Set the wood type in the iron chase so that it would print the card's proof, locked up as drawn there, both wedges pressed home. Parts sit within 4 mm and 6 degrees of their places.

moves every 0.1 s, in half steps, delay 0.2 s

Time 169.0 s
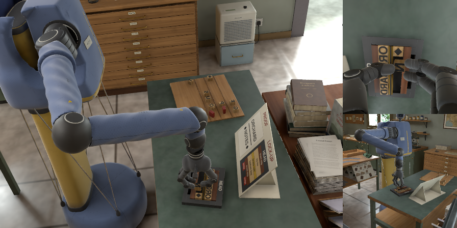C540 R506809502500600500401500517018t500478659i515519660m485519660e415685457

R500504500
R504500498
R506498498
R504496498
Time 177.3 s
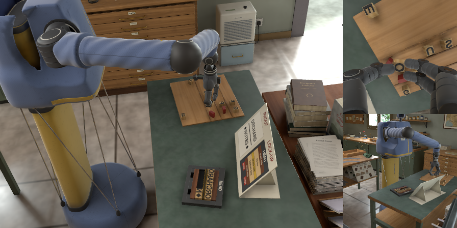C540 R526803623500600500519500598018t500478659i515519660m485519660e495674528

R475498389498456500500e441508403
R475496389498454502500e437510405
R476498383498452502500e429500404
R476498383498452500500e426494412
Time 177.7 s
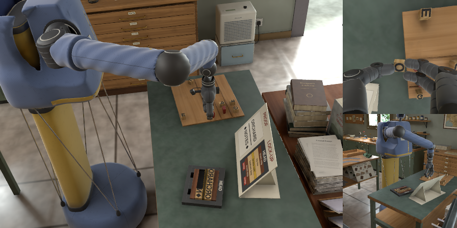C540 R522804599500600501485499599018t500478659i515519660m485519660e482673508

R476498383498452500500e422496414
R476496383498452500500e422496422
R476498385498454500500e420496426
R476498385498454500500e415502428
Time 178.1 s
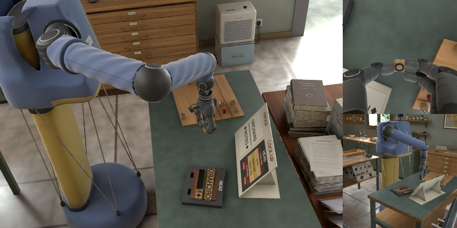C540 R518804576500600501456499590018t500478659i515519660m485519660e466672489

R476498383498452502500e413508430
R476496383498452502500e415508438
R476498385498452500500e415506444
R476498383498452500500e407520441
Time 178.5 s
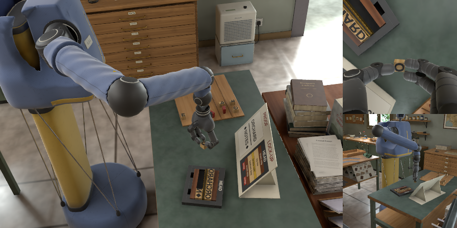C540 R513804547499600501425499566018t500478659i515519660m485519660e447672474

R476498383498454500500e412526450
R478498385498454500500e416522456
R479504399498458500500e428516464
R482514417498464500500e443528473
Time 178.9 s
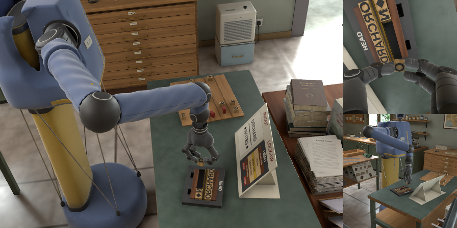C540 R509804522500600501407499536018t500478659i515519660m485519660e428676463

R487520443498476500500e463534482
R493518470498488500500
R497510488498494500500
hold
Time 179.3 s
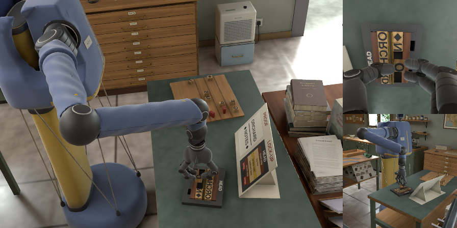C540 R507807509499600501402499518018t500478659i515519660m485519660e419681459

R498498502
hold
hold
R498502504
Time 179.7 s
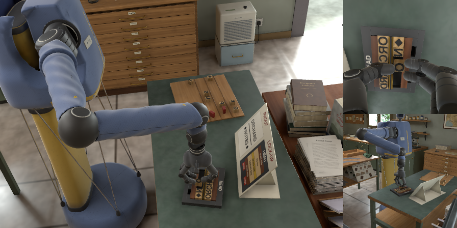C540 R506809508499600500401499517018t500478659i515519660m485519660e419682459

R498508504
R498510502
R500506502
R502502500500500498500
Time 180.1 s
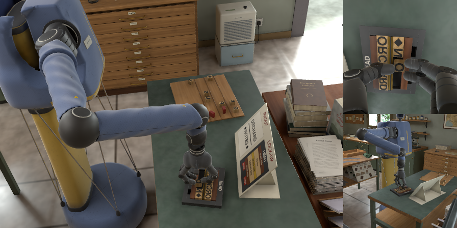C540 R506811508499600500401499517018t500478659i515519660m485519660e420682459

R504498500
R502498498
R502498500
R500498500
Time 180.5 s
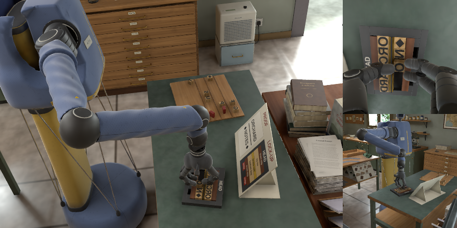C540 R508812507500600500401500517018t500478659i515519660m485519660e420682459

R498500500
R498504498
R498508498
R498508498
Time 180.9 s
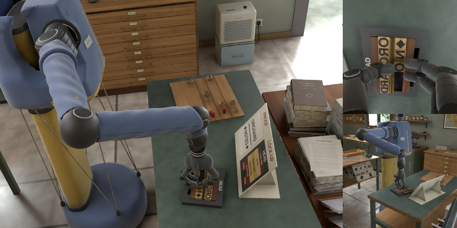C540 R508813507500600500401500517018t500478659i515519660m485519660e420683459

R498508498e500516500
R498506500e500520500
R496506502e500518500
hold
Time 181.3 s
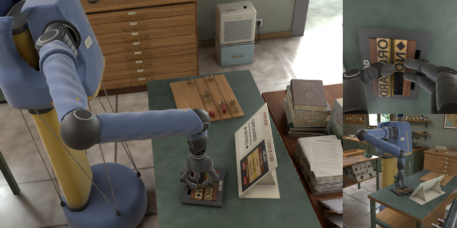C540 R508815506500600500401500517018t500478659i515519660m485519660e420685459

hold
hold
Rt500502499i500499499
Rt500500501i500499500m500499500
Rt500498500i500502500m500502500
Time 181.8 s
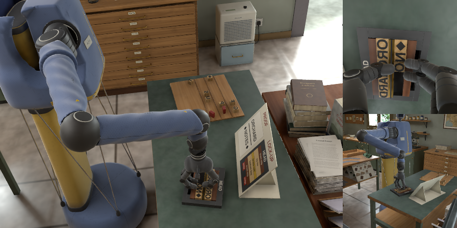C540 R508815506500600500401500517018t500478659i515519660m485519660e420686459

Rt500497500i500503500m500503500
Rt500496500i500504500m500504500
hold
Rt500497501i500503501
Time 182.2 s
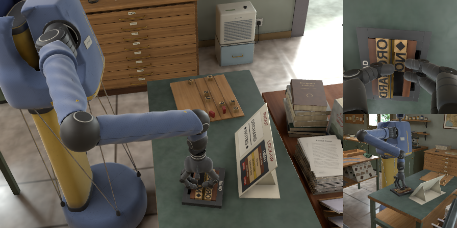C540 R507815506500600500401500517023t500476658i515521659m485522660e420686458

hold
R498494502t500497501
R498484502
R497472512500496500500t500498501
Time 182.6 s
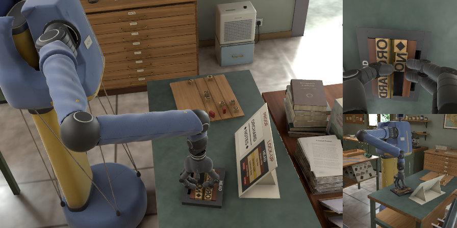C540 R507815506500600500401500517027t500473659i515523660m485523660e420686458

R499462530500490500500t500502500
R499468556500480500500m500501500
R498482584498470502500
R497494604498462502500e561490525
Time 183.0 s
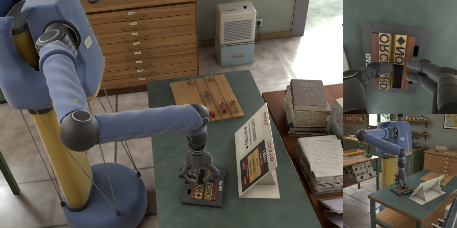C540 R507809512501600500400501509026t500474659i515523660m485523660e421684459

R498496616500456500500e570486534
R498496622502454500500e574488538
R496496622502454500500e576492542
R496498624502454500500e578494546
